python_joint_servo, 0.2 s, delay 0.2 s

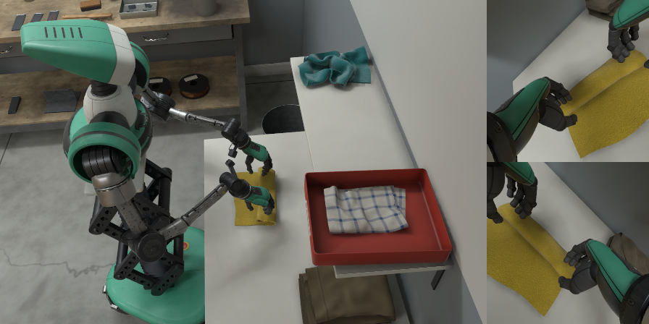R joints 12 26 -35 105 12 -68 32, 440 -98 845, -8 4 -100, 98 16 -7, 32, tips 15 24 124, 21 70 125, 4 71 125, -13 71 122, -28 73 109. L joints 13 19 -34 101 10 -69 28, 454 69 846, -8 -5 -100, -98 19 7, 32, tips 15 -24 125, 21 -70 126, 4 -70 125, -13 -70 121, -28 -72 109. Torso joints 365. Base. Camera 393 -1133 2241, 1 67 -74, 100 -7 -6
right.servo_j([0.205, 0.445, -0.618, 1.836, 0.216, -1.185, 0.564])
right.gripper.move(0.032)
right.move_thumb(0.015, 0.024, 0.124)
right.move_index(0.021, 0.070, 0.125)
right.move_middle(0.004, 0.071, 0.125)
right.move_ring(-0.013, 0.071, 0.122)
right.move_little(-0.028, 0.073, 0.109)
left.servo_j([0.232, 0.323, -0.599, 1.760, 0.180, -1.196, 0.492])
left.gripper.move(0.032)
left.move_thumb(0.015, -0.024, 0.125)
left.move_index(0.021, -0.070, 0.126)
left.move_middle(0.004, -0.070, 0.125)
left.move_ring(-0.013, -0.070, 0.121)
left.move_little(-0.028, -0.072, 0.109)
torso.move(0.365)
base.move(0.000, 0.000, 0.000)

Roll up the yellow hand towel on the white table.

right.servo_j([0.376, 0.364, -0.606, 1.629, 0.388, -1.312, 0.459])
right.move_thumb(0.015, 0.023, 0.124)
right.move_ring(-0.013, 0.070, 0.122)
left.servo_j([0.419, 0.236, -0.581, 1.523, 0.344, -1.323, 0.391])
left.move_thumb(0.015, -0.023, 0.125)
left.move_ring(-0.012, -0.071, 0.121)
